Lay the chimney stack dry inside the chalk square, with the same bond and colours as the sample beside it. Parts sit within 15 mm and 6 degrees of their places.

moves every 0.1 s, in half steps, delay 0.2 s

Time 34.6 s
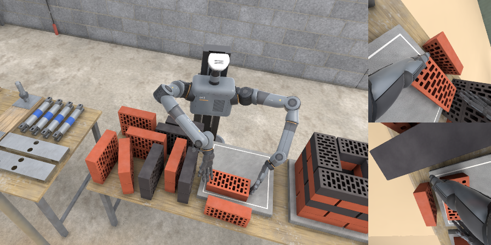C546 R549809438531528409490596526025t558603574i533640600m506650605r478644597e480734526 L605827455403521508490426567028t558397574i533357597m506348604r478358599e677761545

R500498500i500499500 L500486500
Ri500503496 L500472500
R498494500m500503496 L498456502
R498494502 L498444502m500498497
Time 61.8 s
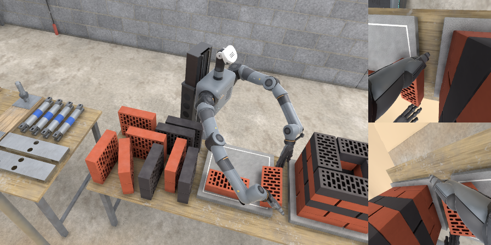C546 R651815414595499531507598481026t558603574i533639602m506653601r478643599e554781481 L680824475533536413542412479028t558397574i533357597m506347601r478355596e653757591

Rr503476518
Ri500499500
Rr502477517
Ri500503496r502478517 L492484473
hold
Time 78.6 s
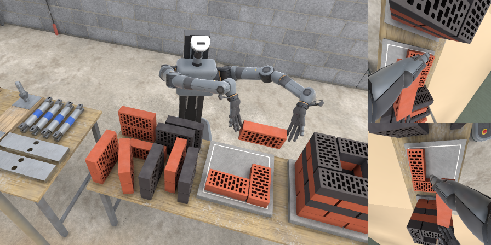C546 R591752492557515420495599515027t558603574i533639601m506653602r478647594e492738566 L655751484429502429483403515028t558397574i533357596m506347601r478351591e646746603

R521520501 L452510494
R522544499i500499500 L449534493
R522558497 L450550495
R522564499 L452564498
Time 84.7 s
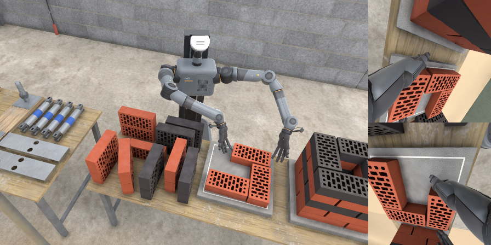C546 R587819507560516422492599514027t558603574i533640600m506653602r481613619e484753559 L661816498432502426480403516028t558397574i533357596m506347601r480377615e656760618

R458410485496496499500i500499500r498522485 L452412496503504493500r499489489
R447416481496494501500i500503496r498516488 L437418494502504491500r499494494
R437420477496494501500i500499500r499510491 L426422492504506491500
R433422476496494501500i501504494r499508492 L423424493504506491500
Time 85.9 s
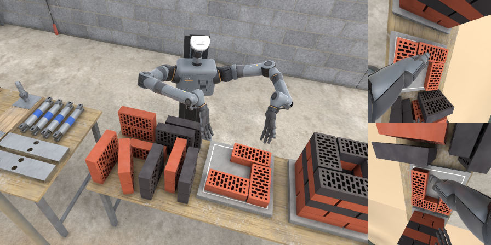C546 R547772494571513431488599507027t558603574i533639601m506653602r478644597e445745570 L614772494427523435463408510028t558397574i533357596m506347601r478356596e651746616

R411494471496490501500 L395498491508510490500
R411494471496490501500e455520527 L395500491508508490500
R413496468494488501500 L395500491508508492500
R413496468494488501500i500499500 L395500491508510492500r500500499
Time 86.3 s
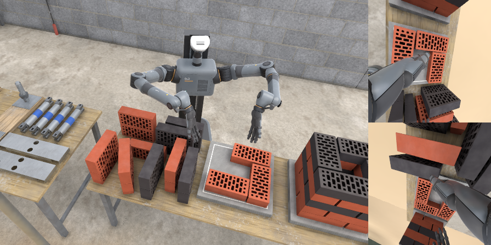C546 R528770487576512437487599503027t558603574i533640600m506653602r478644597e433751576 L591772492425533442456410506028t558397574i533357596m506347601r478356597e645740605

R411496471496490501500i500503496 L395500491509510494500
R411494471496490501500i500499500 L393500491509510494500r500500499
R413494470496490501500i501504494 L394500493509510494500e439478448
R413496470494490501500 L396500493509510494500e434480451
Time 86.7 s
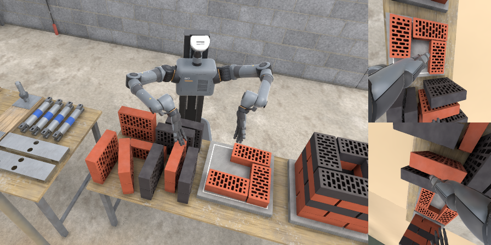C546 R511770481581511442486599499026t558603574i533639602m506653602r478644597e426756580 L570772491423539449452412504028t558397574i533357596m506347601r478356597e634736593

R411496471494490501500 L396500493507510496500e432486452
R411496471496490501500 L395500491507510496500
R415494470496490501500 L398498492507510496500
R422496472496490501500 L404500493508510498500
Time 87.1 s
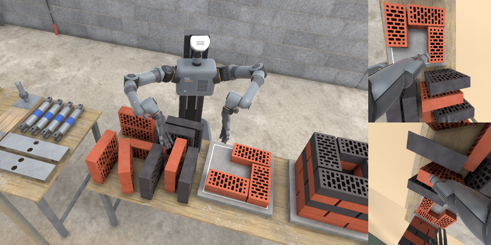C546 R489768474586510449486599494027t558603574i533640600m506653602r478644597e424760582 L544773489421546459448414502028t558397574i533357596m506347601r478356597e619732582

R431494476496492501500i500499500 L415500495508508500500
R445496482496494501500i500503496 L434500496506506499500
R460498488 L454498498502506500500
R480498494498498500500 L477498499
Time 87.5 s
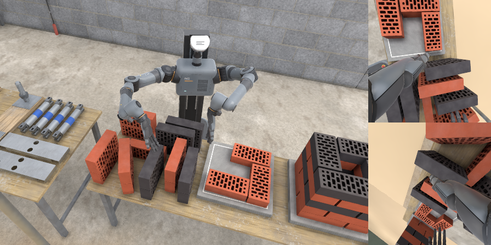C546 R474768469589509455486599491026t558603574i533638602m506653602r478644597e426762579 L525773488420550467447415500028t558397574i533357596m506347601r478356597e604734574

L494500499
hold
Ri500499500
Ri500503496 B500500499
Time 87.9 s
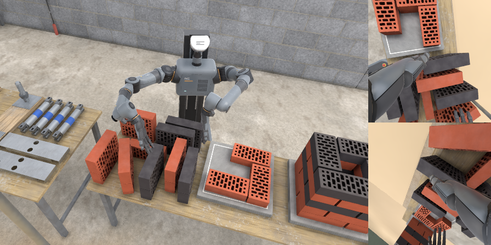C546 R471767468589509456485598490027t558603574i533640600m506653602r478644597e427762579 L522773488419550468447415501028t558397574i533357596m506347601r478356597e602734573

B496500492
B489500479
R497498505 B481501463
R492496508i500499500 L494494508 B474501449
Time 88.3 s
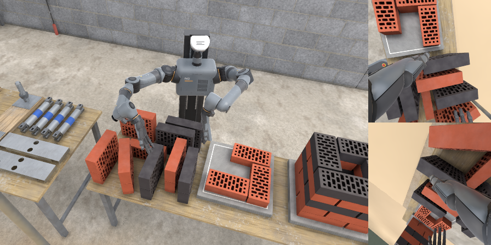C546 R468768471588509454485598491027t558603574i533640600m506653602r478644597e425762583 L519773489418550470448415502028t558397574i533357596m506347601r478356597e600734574

R492496508i500503496 B469502439
Ri500499500 B465502433
R500498502500502500500i501504494 L500500502 B463503429
L500498502 B462503429
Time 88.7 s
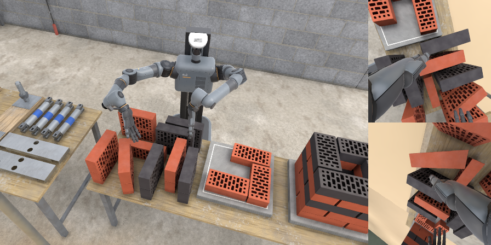C546 R436768499578509439484598493026t558603574i533639601m506653602r478644597e414762616 L490773508414550485449415512028t558397574i533357596m506347601r478356597e585734576

B463503431
B466502437
B470502445
Ri500499500 L503502495502500500500 B475501455
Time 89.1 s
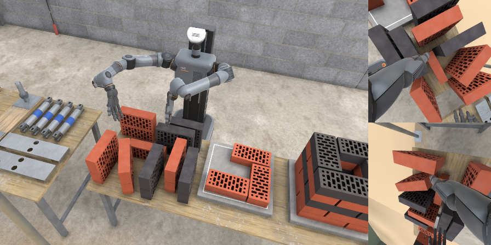C546 R405767540563508423483598497027t558603574i533640600m506653602r478644597e410762659 L460772537413550504452415523028t558397574i533357596m506347601r478356597e568734582

R503500495i500503496 L503502495 B482501468
B490501482
R503502493 L503502495
R504502491500498500500 L505502493
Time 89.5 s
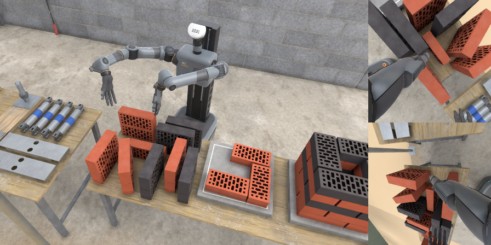C546 R395767562554508416482598498026t558603574i533639601m506653602r478644597e411762680 L449772553414550513455415527028t558397574i533357596m506347601r478356597e560735587

L503502495
R500498502500500500500i500499500
R499498504i500503496
hold
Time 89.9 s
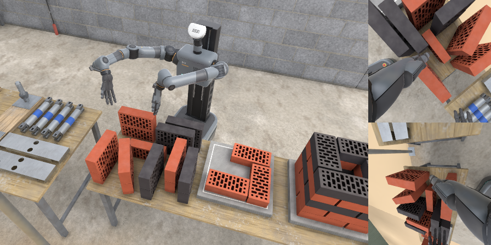C546 R396768560555508417483598498027t558603574i533640600m506653602r478644597e411762679 L449773552414550513455415526028t558397574i533357596m506347601r478356597e560735587

hold
hold
Ri500499500
hold
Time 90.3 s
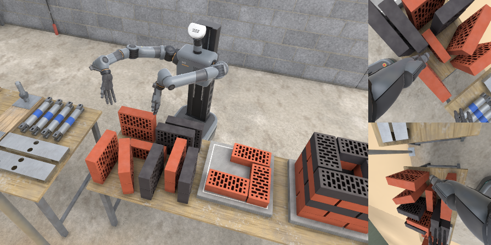C546 R395768561555508417482598498027t558603574i533640600m506653602r478644597e411762679 L449773552414550513455415527028t558397574i533357596m506347601r478356597e560735587

R500502500 L500504500 B500500500
R502512500i501505494 L502514498
R502522500 L503524497
R502528500 L503530495
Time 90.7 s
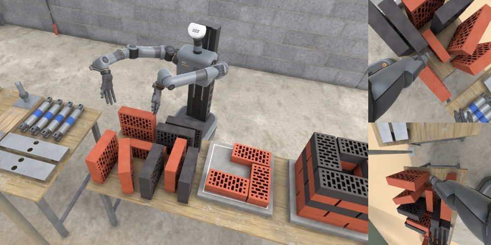C546 R395769561555508417482598498025t558603574i533637603m506653602r478644597e411763679 L449774552414550513455415527028t558397574i533357596m506347601r478356597e560735587

R502532500 L501532496
R502528500 L500528498
R500522500 L502522500
Ri500499500
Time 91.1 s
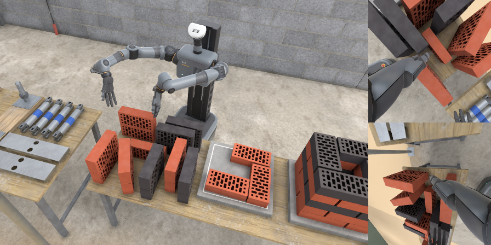C546 R395775561555508417483598498027t558603574i533640600m506653602r478644597e410765681 L449781552414550513455415527028t558397574i533357596m506347601r478356597e561737585

Ri500503496
L500500502
hold
R500504500 L500504500
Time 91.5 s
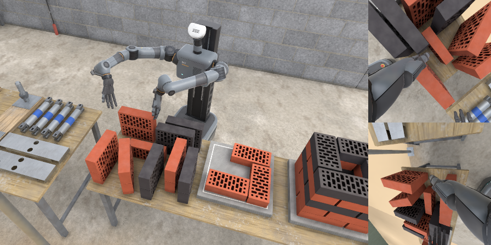C546 R396776561555508417483598498026t558603574i533639601m506653602r478644597e410766681 L450782552414550513455415527028t558397574i533357596m506347601r478356597e561738585

R500514500 L500512500
R500526500i500499500 L500524500
R498538500i500503496 L502536500
R498546498i500499500 L502542500
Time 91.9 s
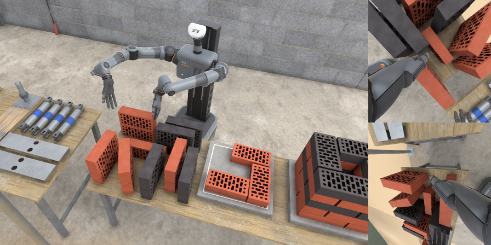C546 R396778561555508417482598498027t558603574i533640600m506653602r478644597e410767681 L449784552414550513455415527028t558397574i533357596m506347601r478356597e562739584

R500546498i501504494 L502542500
R505538497500502498500 L498536500500502502500
R515522493499502496500 L493522504502502508500
R526508488499500494500 L485506507503502516500
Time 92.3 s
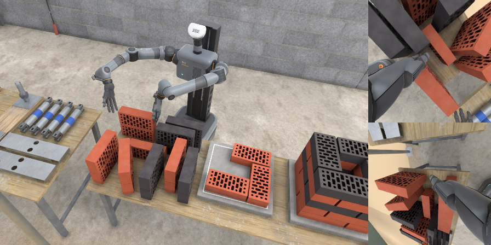C546 R395788560555508417483598498026t558603574i533638602m506653602r478644597e409771682 L450793552414550514455415527028t558397574i533357596m506347601r478356597e562742583

R537494483500500490500 L480492511505502521500
R541490481499502486500i500499500 L478486511507502523500r500501501
R546490477499500486500i500503496 L474486514507502523500r500503504
R549492479498500484500r501495507 L475486516507502521500m500504505r501506509
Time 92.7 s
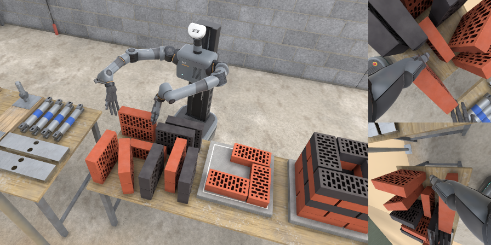C546 R399789558554505416486599498027t558603574i533640600m506653602r478649590e410772682 L447794553410540516465410525031t558397574i533357596m506342595r478352591e565745581

R543492482498502482500r501492512 L477486517506500519500m500507510r501509513
R538488487500504480500r501489517 L479482517m500510514
R532480489r502486521 L479474515m500512518r502515521
R528474490497506476500i500499500r502484524 L479466515m500514520r502517522
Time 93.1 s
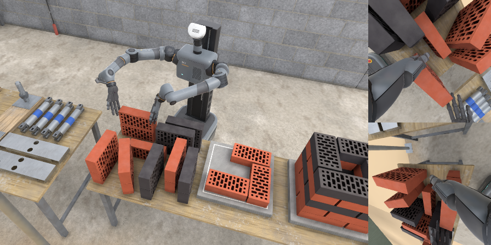C546 R403787556555507417485599498027t558603574i533640600m506653602r477657577e410770680 L446792553408535517470408524034t558397574i533357596m506336585r477345582e566746580

R529470491i500503496r502481527 L479462517503498516500m500515521r502518524
R529468493i500499500r503478531 L479462517m500516522r502520525
R529468493i501504494r503475535 L479468517m500518522r503521526
Rr503474535 Lm500519524r503523526
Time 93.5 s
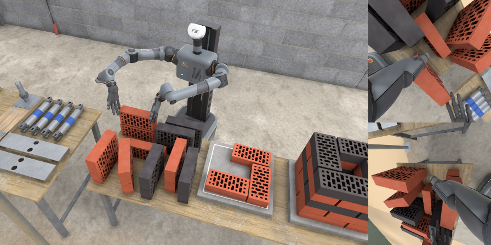C546 R403785556555507417486599499026t558603574i533639602m506653601r476658573e410770680 L446789553408535517469408524033t558397574i533357596m506337587r477346583e566745581

R530478489r503471537 L477476515m500520524r503524527
Rm500500499r504469539 Lm500521524r502521523e496500501
Rr504466540 Lm500521523r502521523
Rm500501498r504464541 Lm500522524r503523523
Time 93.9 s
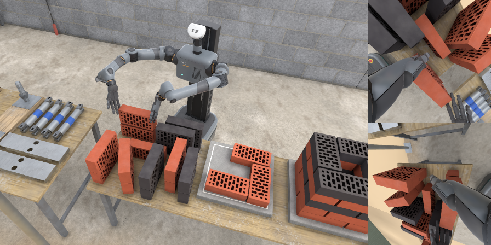C546 R402785556555507417486599499027t558603574i533640600m506653602r476658575e410769680 L446789553408536517469408524032t558397574i533357596m506340591r477349587e566744581

Ri500499500m500501500r504464539 Lm500524525r503524524
Ri500503496 Lm500525525r503525525
Rm500499501 Lm500526526r503525525
R536470488m500499500 L472468521m500528526r503526525
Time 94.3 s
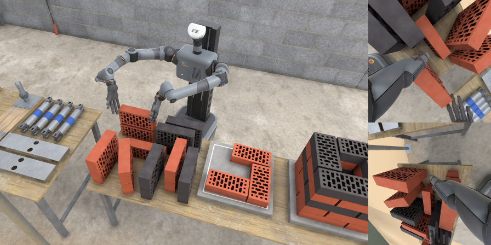C546 R402785556555508417485599499027t558603574i533638602m506654600r477656578e410769680 L447789553409537517468409525031t558397574i533357596m506341594r477350589e566743581

R538452487m500499500r504465537 L472450523m500529526r503527525
R538428487 L472428523m500530526r503529525
R540406487i500499500 L475406524m500531526r503530525
R540388487i500503496 L475390524r503531525
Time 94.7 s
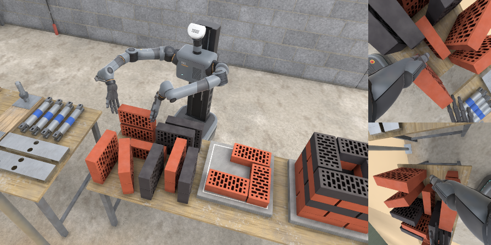C546 R402782556555509417484599500027t558603574i533640600m506653601r477656578e410767679 L447786552409537517467409525030t558397574i533357596m506343596r478352592e566741582

R542378486i500499500 L473378525m500531525
R542380486i501504494e514462479 L473382525507498521500m500531525
R542394486494506475500e515468476 L474396522509492523500m500531524r503530523
R544414486494504475500e513480475 L476416522511484522500m500531524r503529523
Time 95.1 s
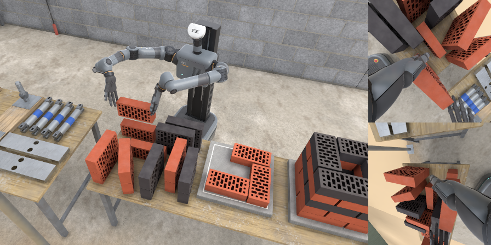C546 R402763556555509417484599500026t558603574i533638602m506653601r477656578e413759675 L447767552409538516467409525029t558397574i533357596m506346600r478354595e564736586

R546438486496504474500 L480440519513476524500
R548458485496504474500 L484458518515468523500
R550470485499504476500 L487472517518464525500m500528521r503528522
R550476485501502475500i500499500 L489476517516462525500e522482507
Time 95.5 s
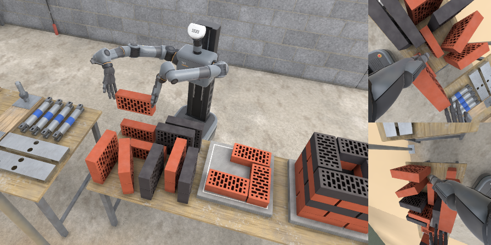C546 R403751557557512419483598502027t558603574i533640600m506653601r477656578e416754671 L449755551407537505464408517027t558397574i533357596m506349604r478355596e564731588

R550478487501502475500i500503496 L491478516516460525500m500525519e521478510
R550480487501502475500 L494476518518458525500
R553480488501502475500 L498478519518456525500m500524517
R553480488503502477500 L500480518516454525500r503529523
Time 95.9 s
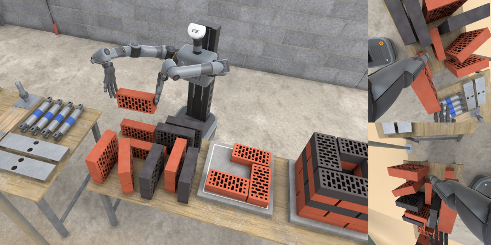C546 R405751557561517423481598506026t558603574i533639601m506653601r477656578e418752667 L453755550409536481463407499025t558397574i533357596m506353608r478355596e569726591

R555480490505502478500 L502478520514454526500m500520514
R557480489505500478500i500499500 L505478523514452528500m500517512
R559482489505500478500i500503496 L508480527514452526500m500515510r503530523
R561484490508500480500i500499500 L511480530514450526500m500512507
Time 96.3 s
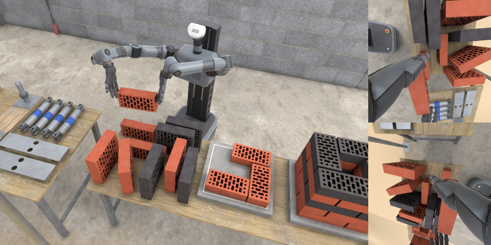C546 R409752557566522428478597510026t558603574i533640601m506653601r477656578e420751664 L460755551416536459468407485022t558397574i533357596m506359613r478354595e573721595

R564484494510498481500i501504494 L517480537514448526500m500509505
R569486495513496483500 L523480546512448526500m500504503r503531524e519464541
R575488497515494486500 L527480555510448524500m500501500e519460549
R578490501518492490500 L529480563509450523500m500497498e517462549
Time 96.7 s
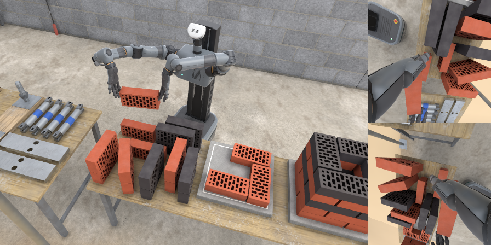C546 R414753557571529435474596514026t558603574i533638602m506653601r477656579e423749659 L467756555428537441474407474019t558397574i533357596m506366617r478354595e578715601

R579490503519494492500 L527480564507452523500m500495497e514466546
R575492504517496492500i500499500 L521482557505454521500m500489492e511478530
R567490506514498491500i500503496r504467532 L512482544505462521500m500489491e504488518
R554490504513502487500 L501482531505470521500m500490491e501490514
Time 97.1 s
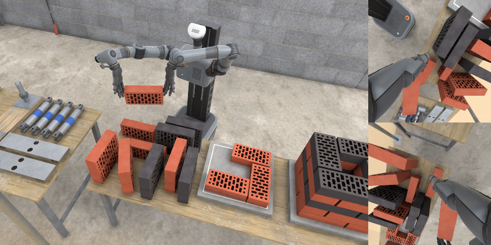C546 R425756559576542451463591520026t558603574i533639601m506653601r477653585e427746655 L479756569447538425481408466022t558397574i533357596m506360614r478354595e582708609

R544488503511508485500 L492482512503476522500m500492492
R535486500 Lm500494494
hold
Ri500499500 L483480498
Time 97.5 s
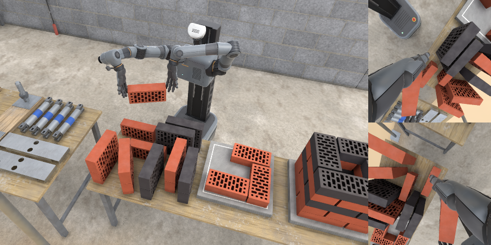C546 R428756560578545456460589521027t558603574i533640600m506653601r477651587e428746654 L481756573452540422482408464027t558397574i533357596m506350605r478354595e583708610

Ri500503496 L483480498m500500499
hold
B500500502
L485480495499482525500 B503500510
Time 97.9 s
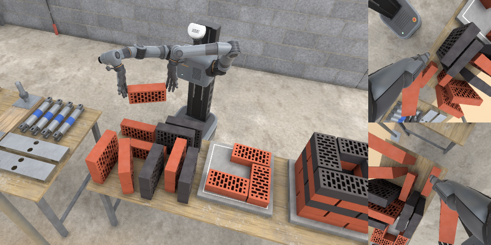C546 R428757560578545456460589521026t558603574i533639601m506653601r477651587e428746654 L481756573452540422482409464028t558397574i533357596m506348602r478354595e582708610

Ri500499500 B506500524
R534484496 B510500539
Ri500503496 B513501553
L490482490 B516501562
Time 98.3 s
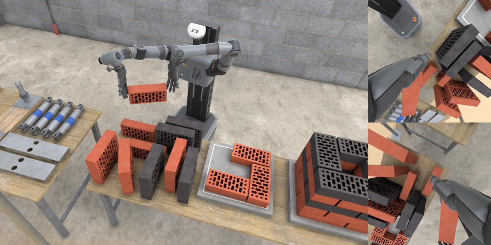C546 R432756554580545459460589519026t558603574i533639602m506653601r477651587e430746645 L485756570456540420484408463028t558397574i533357596m506347601r478354595e586708611

R537484500 B517501568
B518501570
B519501572
Ri500499500 L486478493 B519501570
